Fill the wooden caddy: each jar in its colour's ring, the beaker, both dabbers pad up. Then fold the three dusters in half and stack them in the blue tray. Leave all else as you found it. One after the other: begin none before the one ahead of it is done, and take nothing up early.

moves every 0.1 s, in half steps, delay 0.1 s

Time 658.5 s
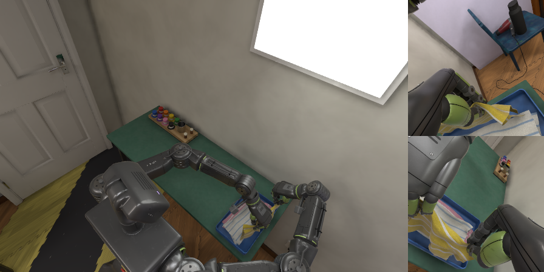C546 R590732377500600501424499565000t515535623i521546624m505545624r487547622l472549609e574695300 L565738350500600500424500565000t514461625i525452625m504450626r487453622l473451609e481689405

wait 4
R495500502 L496502500
R492504503 L493506501
R489508506 L492510503
R489510506 L492512503
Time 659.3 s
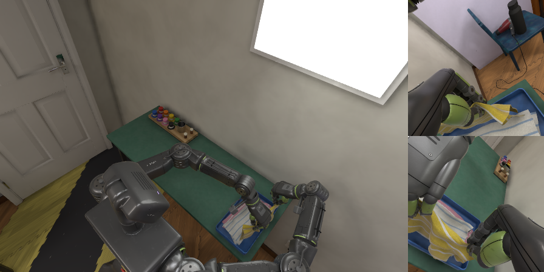C546 R589733378500600501424499565000t515535623i521546624m505545624r487547622l472549609e574695300 L564739351500600500424500565000t514461625i525452625m504450626r487453622l473451609e481690405

R489510506 L492512503
R489512506 L492512503
R489512506 L492512503
R489514506 L493512506
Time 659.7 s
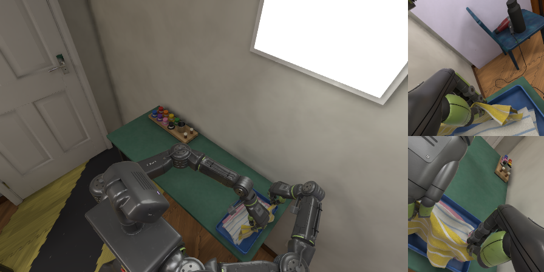C546 R587737379500600501424499565000t515535623i521546624m505545624r487547622l472549609e574697300 L563743351500600500424500565000t514461625i525452625m504450625r487453622l473451609e480692407

R489512506 L491512505
R489512506 L491512505
R489512506 L489512506
R488510508 L489510506
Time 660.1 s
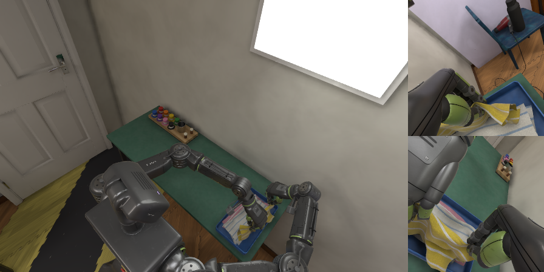C546 R585740381500600501424499565000t515535623i521546624m505545624r487547622l472549609e574699301 L561746353500600500424500565000t514461625i525452625m504450625r487453622l473451609e479694408

R485508509 L488508508
R485508509 L488508508
R485508509 L488508508
R485508509 L487506510
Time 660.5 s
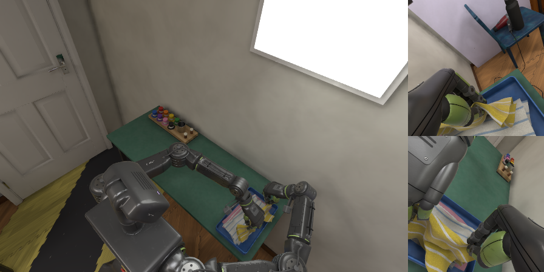C546 R583742383500600501424499565000t515535623i521546624m505545624r487547622l472549609e574700301 L559748355500600500424500565000t514461625i525452625m504450625r487453622l473451609e478695411

R485508509 L485506509
R485506511 L485506509
R486506512 L488504508e495514507
R490504509 L488504508e495516507
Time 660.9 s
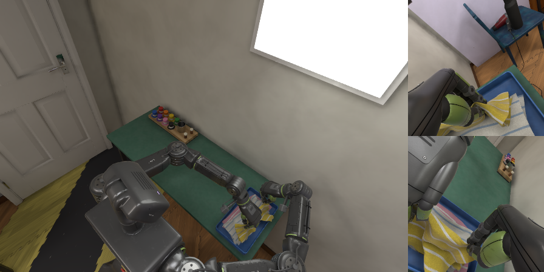C546 R580744385500600501424499565000t515535623i521546624m505545624r487547622l472549609e573701303 L557750356500600500424500565000t514461625i525452625m504450625r487453622l472451609e476696413

R491504507 L489502506e496516505
R490502504 L491500505e499508502
hold
L496500500
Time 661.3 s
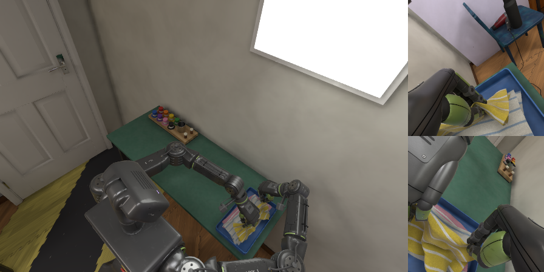C546 R579745386500600501424499565000t515535623i521546624m505545624r487547622l472549609e573701303 L556750357500600500424500565000t514461625i525452625m504450625r487453622l472451609e475698415

hold
L497498501
R497498501
hold
L496498500
L495498502
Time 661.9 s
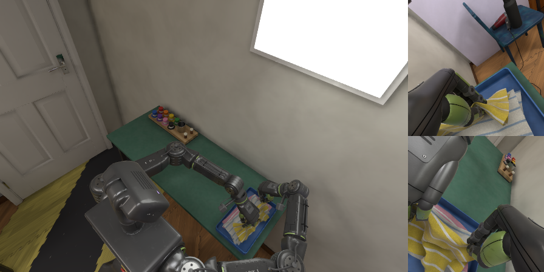C546 R579745386500600501424499565000t515535623i521546624m505545624r487547622l472549609e573701303 L556750358500600500424500565000t514461625i525452625m504450625r487453622l472451609e474698415

hold
hold
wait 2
R495500502498500499500 L496498500
R489502506497500497500 L492500503497500497500
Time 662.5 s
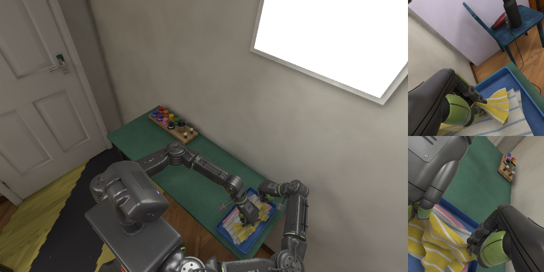C546 R579746386500600500424500565000t515535623i521546624m505545624r487547622l472549609e573701304 L556751358500600500424500565000t514461625i525452625m504450625r487453622l472451609e474698415

R485504509495500496500 L491504507496500494500
R485506511495500496500 L489504506496500494500
R484508513496500494500 L488504508494500493500
R482510512496500494500 L488506508494502493500
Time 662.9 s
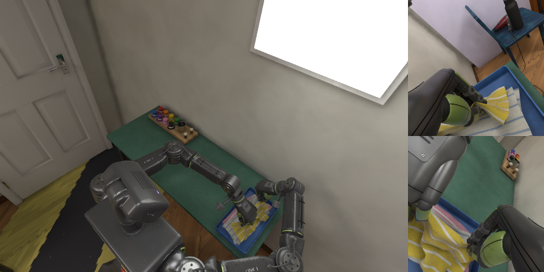C546 R576748389503600497424505565000t515535623i521546624m505545624r487547622l472549609e573701306 L554752359505600496424506565000t514461625i525452625m504450625r487453622l472451609e471701419

R482512512496500494500 L487508510494502493500
R481512514496500494500 L486506507492500492500
R481512514494500493500 L488506508492500492500
R482510512494500493500 L488506508492500492500
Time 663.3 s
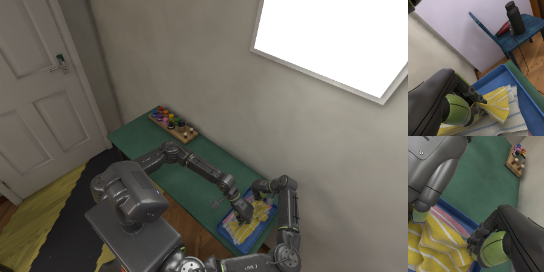C546 R573751391508599493424511565000t515535623i521546624m505545624r487547622l472549609e572702309 L552754361510599491425513565000t514461625i525452625m504450626r487453622l472451609e466705422

R485510509494500493500 L489506506493500491500
R488510508494500493500 L491508507495500491500
R488510508494500493500e497496518 L491508507494500493500
R488510508494500493500e497492518 L491506507492500492500
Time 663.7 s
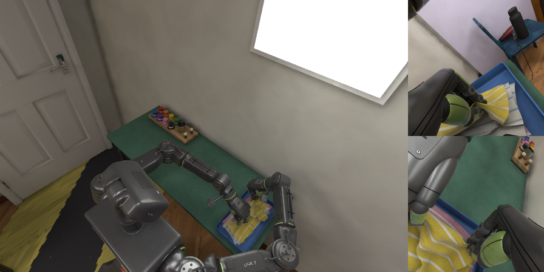C546 R571754393513599489425517564000t515535623i521546624m505545624r487547622l472549609e572701312 L551756362516598487426521564000t514461625i525452625m504450626r487453622l472451609e462709425

R485510509494500493500 L489506506492500492500
R486510507496500494500 L489506506492500492500
R488510508496500494500 L491508505494500493500
R491510507496500494500 L494506504494500493500
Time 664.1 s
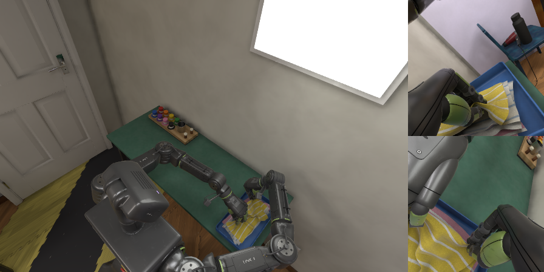C546 R568757395518597485426524563000t515535623i521546624m505545624r487547622l472549609e571701315 L549758364522596481427529562000t514461625i525452625m504450626r487453622l472451609e458713427

R491508505495500496500 L492504503496500494500
R491504505495500496500 L492502503496500494500
R492502503 L492502503
R493502501499500497500 L495502502497500497500
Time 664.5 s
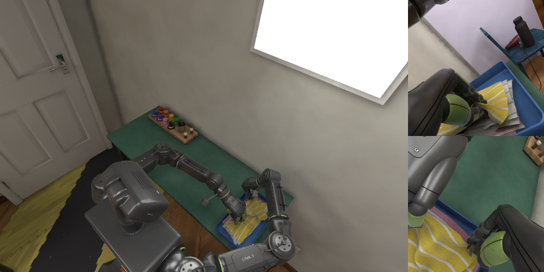C546 R567758396520596482427527562000t515535623i521546624m505545624r487547622l472549609e570701318 L548759364525594479428533562000t514461625i525452625m504450626r487453622l472451609e455716428

R496502500
hold
hold
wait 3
R495496502
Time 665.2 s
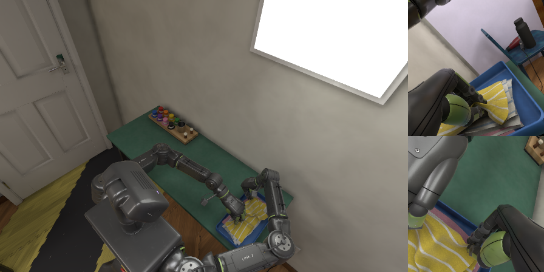C546 R567759396521596482427528562000t515535623i521546624m505545624r487547622l472549609e570701318 L548759364526594478429534561000t514461625i525452625m504450626r487453622l472451609e454717428

hold
hold
hold
Rt502516494i499492496m499498498r500502500l500502501
R496496498501500503500t501505498i500505500m499509500r499511501l498509502
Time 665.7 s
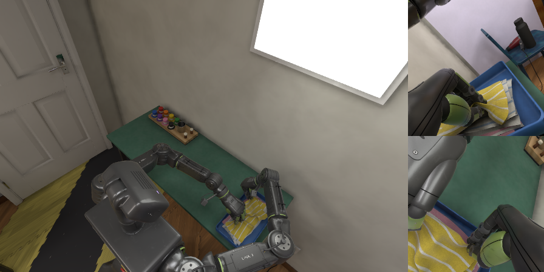C546 R567758397521596482427528562000t515535623i521546624m505546624r487548622l472550609e570701318 L548759364526594478429534561000t514461625i525452625m504450626r487453622l472451609e454717428

R496496500503500503500t501493500i500517502m499522502r500520500l499519501
R497496501503500503500t501487501i500518500m500523501r499523501l500521500
R497494501503500503500t500486502i500520500r501514499l502514499
R496494500503500503500m500507500l501507499
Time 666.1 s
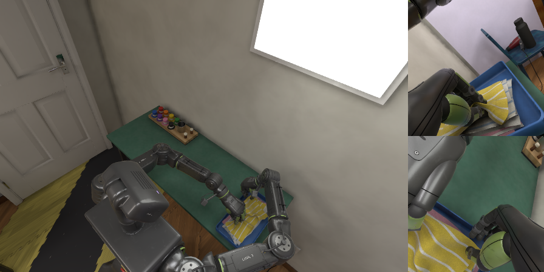C546 R567758397518597484426524563027t515525624i521565625m504569625r487571623l471571610e570701318 L548759364526594478429534561000t514461625i525452625m504450626r487453622l472451609e454717428

R496496500503500503500t500498500i500506500l501503499
R498496499503500503500m500501500
R498496499503500503500
R496496500503500503500
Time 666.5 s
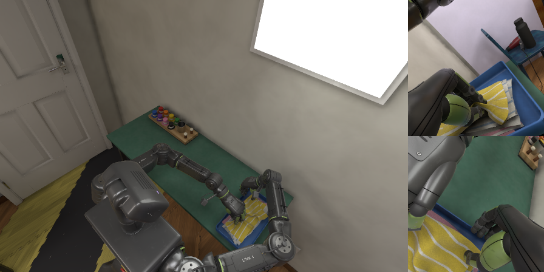C546 R566757397515598486425521563033t515523624i521571625m504571625r488571622l472574609e570702317 L548759364526594478429534561000t514461625i525452625m504450626r487453622l472451609e454717428

R496496500503500503500
R497494501506500502500
R497488501505500504500
R498480499506500507500
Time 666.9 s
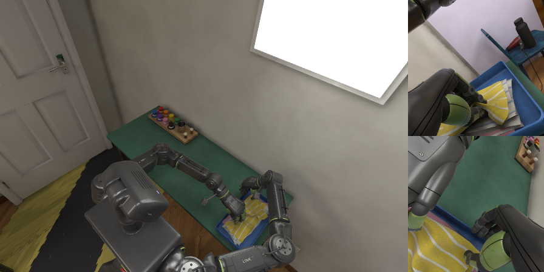C546 R566756397512599490425516564033t515523624i521571625m504571625r488571622l472574609e571703315 L548759364526594478429534561000t514461625i525452625m504450626r487453622l472451609e454717428

R499476497508500508500
R499474497510500508500
R498472499509500510500
R499468497509500510500
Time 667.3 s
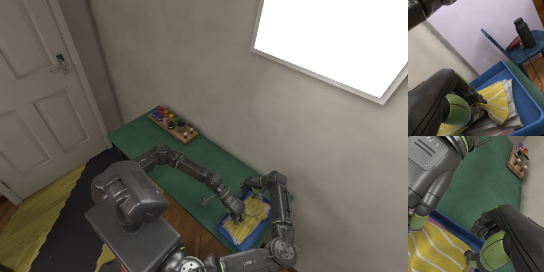C546 R566751397506600496424507565033t515523624i521571625m504571625r488571622l472574609e571703313 L548759364526594478429534561000t514461625i525452625m504450626r487453622l472451609e454717428

R499470497509500510500
R499474497507500509500
R498484499504500506500
hold
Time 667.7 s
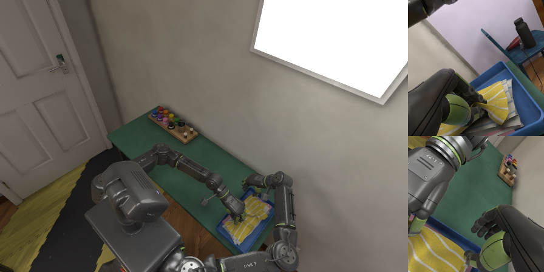C546 R566746397499600501424499565033t515523624i521571625m504571625r488571622l472574609e572703311 L548759364526594478429534561000t514461625i525452625m504450626r487453622l472451609e454717428

hold
R500498496501500503500t500493500i500506500m500507500r500507500l500506500
R503498493505500504500t500481500i500518500m500518500r500515501l500518499
R507498490506500507500t500471500i500529500m500523501r500526501l499526495
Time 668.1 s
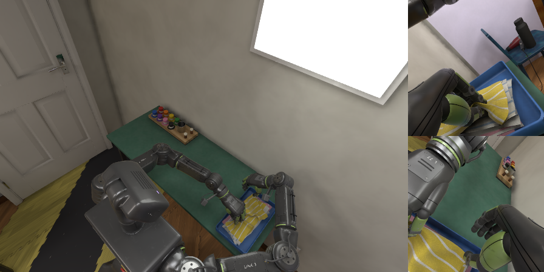C546 R567746397497600502424496565048t515516624i521578625m504579625r488578622l472582609e572704310 L548759364526594478429534561000t514461625i525452625m504450626r487453622l472451609e454717428

R507498488508500508500t500475500i500525500m500527500r500526500l500523493e504502486
R507498488508500508500t500482498m500519499r500519499
R508498486508500508500i500506499m500511499r500510499
R511498485509502510500i500503499
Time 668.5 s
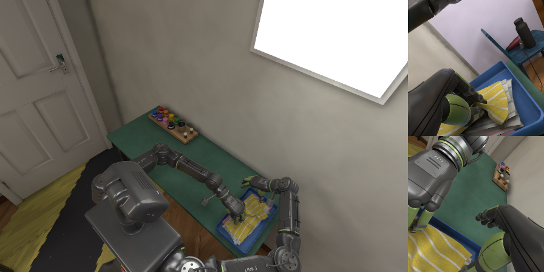C546 R569746394491599508424488564096t515489623i521604625m504605625r487606622l472604602e573705306 L548759364526594478429534561000t514461625i525452625m504450626r487453622l472451609e454717428

R511498483511502511500
R509500484511500511500
R508504486509498510500
R508506486506500507500
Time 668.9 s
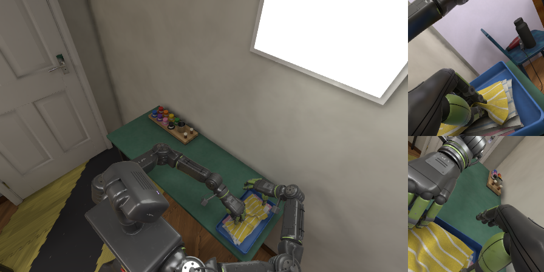C546 R571747391482597515426477563096t515488623i521605625m504606625r487607622l472604602e573708302 L548759364526594478429534561000t514461625i525452625m504450626r487453622l472451609e454717428

R505506487506500507500
R503506488506500507500
R503506488504500506500
R501502492503500503500
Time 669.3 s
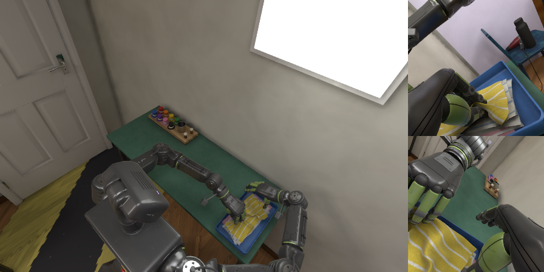C546 R572749389478596519428471562096t515488623i521605625m504606625r487607622l472604602e572710299 L548759364526594478429534561000t514461625i525452625m504450626r487453622l472451609e454717428

R500502494
R499500497502500501500
R498498499
hold
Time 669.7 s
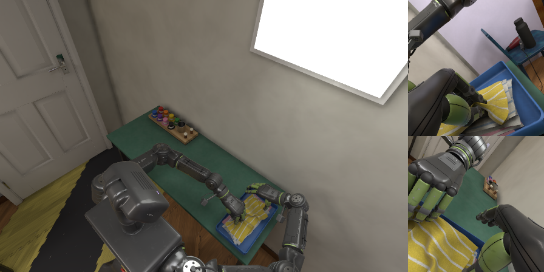C546 R573749388476595521428469562096t515488623i521604625m504606625r487607622l472604602e572711298 L548759364526594478429534561000t514461625i525452625m504450626r487453622l472451609e454717428

hold
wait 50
R496502500
R493508501
R491512501
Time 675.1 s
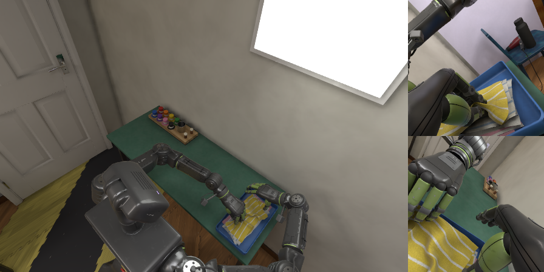C546 R572750388477595520428469562096t515488623i521605625m504606625r487607622l472604602e572712298 L548759364526594478429534561000t514461625i525452625m504450626r487453622l472451609e454717428

R491514501
R490516502
R490516502
R493516501
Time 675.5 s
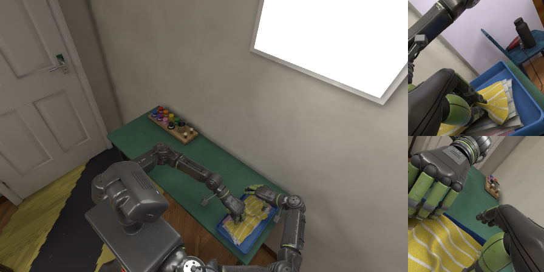C546 R571754388477595520428469562096t515488623i521604625m504606625r487607622l472604602e572714298 L548759364526594478429534561000t514461625i525452625m504450626r487453622l472451609e454717428

R493516501
R496514500
R498510499
R498508499
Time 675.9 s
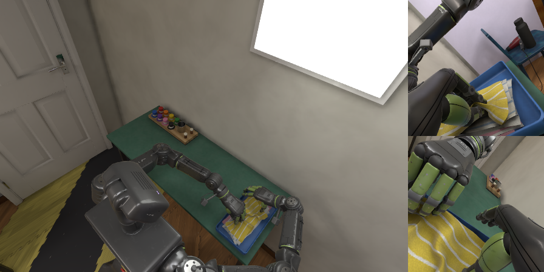C546 R571758389476595520428469562096t515488623i521604625m504606625r487607622l472604602e571715298 L548759364526594478429534561000t514461625i525452625m504450626r487453622l472451609e454717428

R497506501
hold
hold
hold
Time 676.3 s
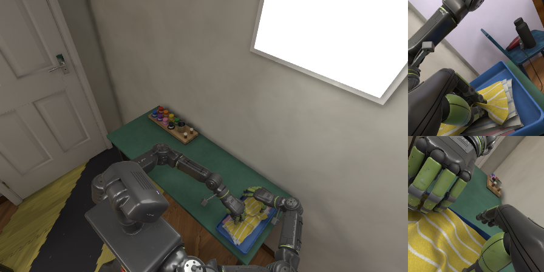C546 R571759389476595520428469562096t515488623i521604625m504606625r487607622l472604602e571716299 L548759364526594478429534561000t514461625i525452625m504450626r487453622l472451609e454717428

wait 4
R496500498
R496502498
R497504501
R497504501
R496502500
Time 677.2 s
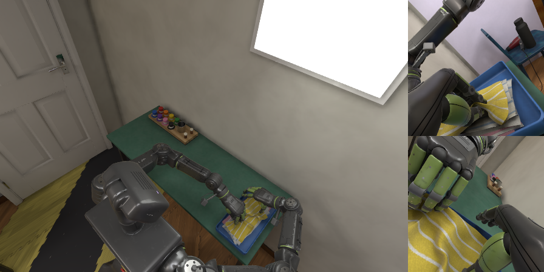C546 R570760389476595520428469562096t515488623i521604625m504606625r487607622l472604602e571716299 L548759364526594478429534561000t514461625i525452625m504450626r487453622l472451609e454717428

R496500500
R497500501
R497500501
R496500500
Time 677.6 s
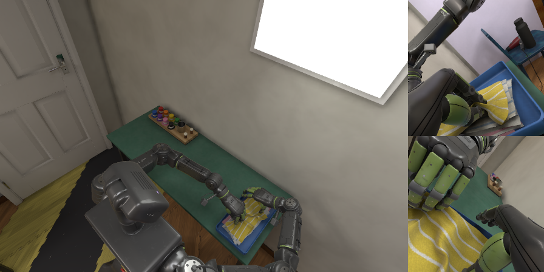C546 R570761389476595520428469562096t515488623i521604625m504606625r487607622l472604602e571717299 L548759364526594478429534561000t514461625i525452625m504450626r487453622l472451609e454717428

R496500500
hold
hold
hold
hold
hold
hold
hold
R498498499
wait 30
R496500500
hold
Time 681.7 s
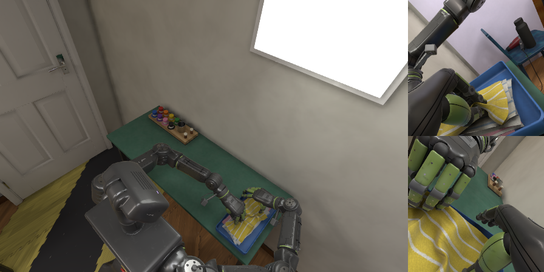C546 R570761389477595520428469562096t515488623i521604625m504606625r487607622l472604602e571717299 L548759364526594478429534561000t514461625i525452625m504450626r487453622l472451609e454717428

R497500501
R497500501
R496502500
hold
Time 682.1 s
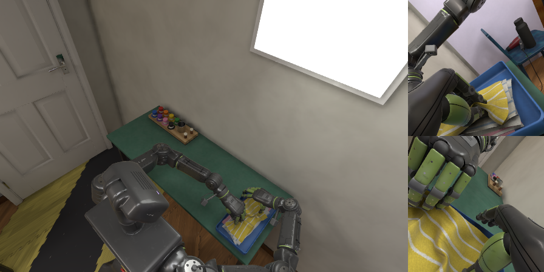C546 R570762389477595520428469562096t515488622i521604625m504606625r487607622l472604602e571717299 L548759364526594478429534561000t514461625i525452625m504450626r487453622l472451609e454717428

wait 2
Rt500501500
hold
Rt501502500
Rt501503501
Rt501504501
Rt501504501
hold
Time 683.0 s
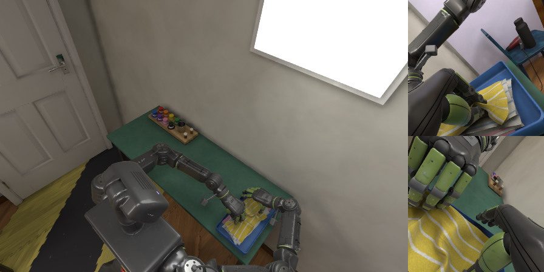C546 R570762389477595520428469562096t515489623i521605625m504606625r487607622l472604602e571717299 L548759364526594478429534561000t514461625i525452625m504450626r487453622l472451609e454717428

R499500502
hold
R500500504
R501500507
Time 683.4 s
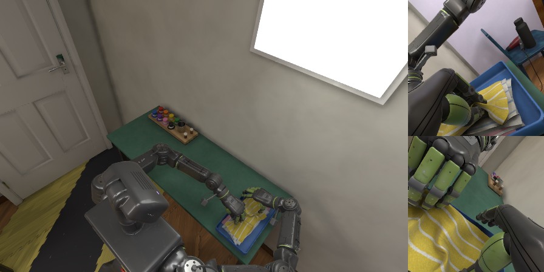C546 R570762389477595520428469562096t516491623i521604625m504606625r487607622l472604602e571717300 L548759364526594478429534561000t514461625i525452625m504450626r487453622l472451609e454717428

R501500509
R500498511
R502498512t498501500
R502500512
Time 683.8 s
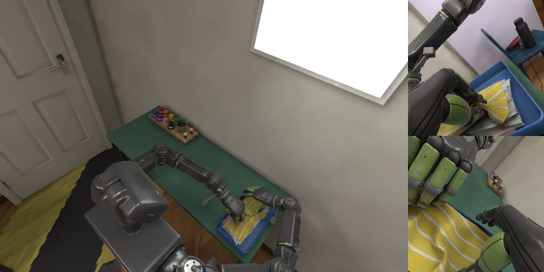C546 R571762391477595520428469562096t517491623i521604625m504606625r487607622l472604602e570717303 L548759364526594478429534561000t514461625i525452625m504450626r487453622l472451609e454717428

R502500512
R502498512
R499498513t497501500
R499498513
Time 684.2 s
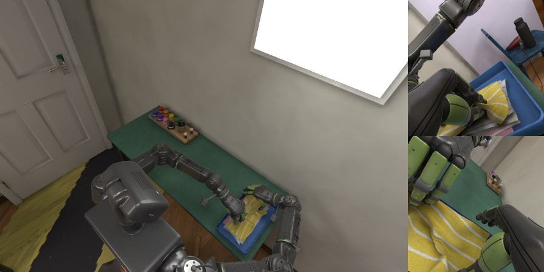C546 R572762394477595520428469562096t517491623i521605625m504606625r487607622l472604602e570717306 L548759364526594478429534561000t514461625i525452625m504450626r487453622l472451609e454717428

R499498513
R499498513
R501498513500500500500
R499498513
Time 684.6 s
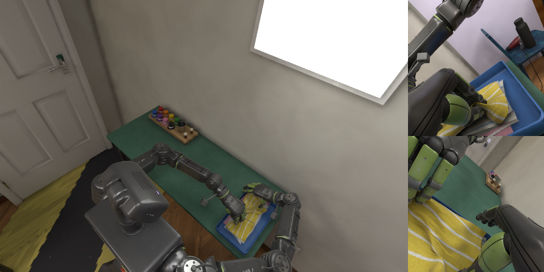C546 R572762397477595520428469562096t516492623i521604625m504606625r487607622l472604602e569717309 L548759364526594478429534561000t514461625i525452625m504450626r487453622l472451609e454717428

R497498512
R498498510
R498498510
R497498507
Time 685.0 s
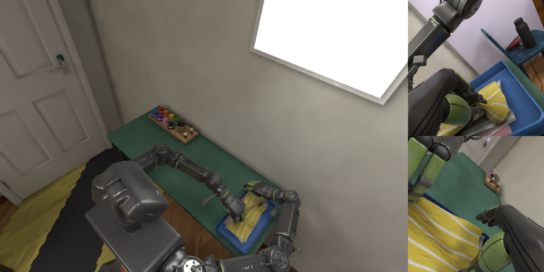C546 R572762399477595520428469562096t516492623i521604625m504606625r487607622l472604602e569717312 L548759364526594478429534561000t514461625i525452625m504450626r487453622l472451609e454717428

R498498506
hold
hold
hold
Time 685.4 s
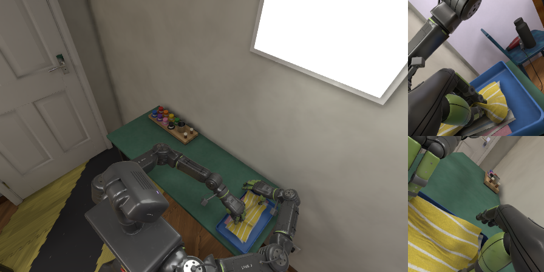C546 R572762400477595520428469562096t516492623i521604625m504606625r487607622l472604602e568717313 L548759364526594478429534561000t514461625i525452625m504450626r487453622l472451609e454717428

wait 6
Rt497501501
hold
Rt497500500
R497500501
